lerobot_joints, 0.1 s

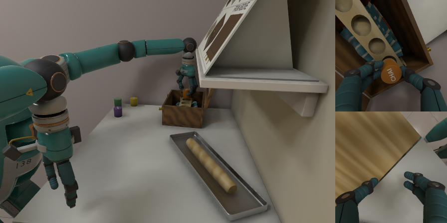R joints 112 82 -65 132 107 -92 -61, 379 -196 934, 1 0 -100, -76 65 0, 56, tips 0 -37 145, 12 36 147, -12 35 146. L joints 108 83 -79 45 95 -94 -50, 560 606 924, -2 9 -100, -80 59 7, 33, tips 0 25 145, 12 -23 146, -12 -26 146. Torso joints 379. Base. Camera 648 -545 1269, -15 92 -37, 99 17 2
{"right_j1.pos": 112.0, "right_j2.pos": 81.8, "right_j3.pos": -65.0, "right_j4.pos": 132.5, "right_j5.pos": 106.9, "right_j6.pos": -91.7, "right_j7.pos": -61.4, "right_grip.pos": 44, "right_thumb_x.pos": 0.0, "right_thumb_y.pos": -37.1, "right_thumb_z.pos": 145.3, "right_index_x.pos": 11.5, "right_index_y.pos": 36.1, "right_index_z.pos": 146.7, "right_middle_x.pos": -11.5, "right_middle_y.pos": 35.5, "right_middle_z.pos": 146.5, "left_j1.pos": 107.7, "left_j2.pos": 83.0, "left_j3.pos": -78.8, "left_j4.pos": 44.7, "left_j5.pos": 94.6, "left_j6.pos": -93.7, "left_j7.pos": -50.0, "left_grip.pos": 26, "left_thumb_x.pos": 0.0, "left_thumb_y.pos": 25.1, "left_thumb_z.pos": 144.6, "left_index_x.pos": 11.5, "left_index_y.pos": -23.4, "left_index_z.pos": 145.7, "left_middle_x.pos": -11.5, "left_middle_y.pos": -26.2, "left_middle_z.pos": 146.2, "t1.pos": 379.5, "forward.pos": 0.0, "left.pos": 0.0, "turn_left.pos": 0.0}

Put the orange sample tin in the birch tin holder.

{"right_j1.pos": 112.0, "right_j2.pos": 81.8, "right_j3.pos": -65.0, "right_j4.pos": 132.5, "right_j5.pos": 106.9, "right_j6.pos": -91.7, "right_j7.pos": -61.4, "right_grip.pos": 45, "right_thumb_x.pos": 0.0, "right_thumb_y.pos": -37.2, "right_thumb_z.pos": 145.3, "right_index_x.pos": 11.5, "right_index_y.pos": 36.7, "right_index_z.pos": 146.5, "right_middle_x.pos": -11.5, "right_middle_y.pos": 36.3, "right_middle_z.pos": 146.4, "left_j1.pos": 107.6, "left_j2.pos": 82.6, "left_j3.pos": -78.8, "left_j4.pos": 43.9, "left_j5.pos": 94.7, "left_j6.pos": -93.8, "left_j7.pos": -50.4, "left_grip.pos": 14, "left_thumb_x.pos": 0.0, "left_thumb_y.pos": 9.9, "left_thumb_z.pos": 139.8, "left_index_x.pos": 11.5, "left_index_y.pos": -13.8, "left_index_z.pos": 143.0, "left_middle_x.pos": -11.5, "left_middle_y.pos": -12.3, "left_middle_z.pos": 142.3, "t1.pos": 379.5, "forward.pos": -0.1, "left.pos": 0.1, "turn_left.pos": 0.0}
